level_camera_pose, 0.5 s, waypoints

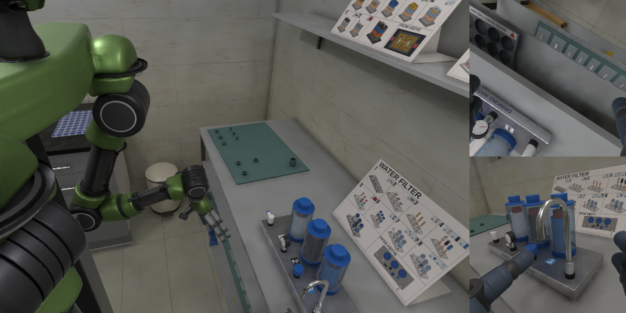R 177 717 357, 52 4 85, 85 3 -52, 78, tips 0 -23 146, 12 73 147, -12 72 147. L -46 778 698, 41 90 -16, -52 37 77, 126, tips 0 75 145, 12 -74 147, -12 -74 147. Base. Camera 883, 2 56 83, 100 -4 0
R544679339552504585585503448078t500500500i500500500m500500500 L489695425541590484448537577126t500500500i500500500m500500500 B500500500

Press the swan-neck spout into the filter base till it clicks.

R543671337552503585585503448077i500499500m500499500
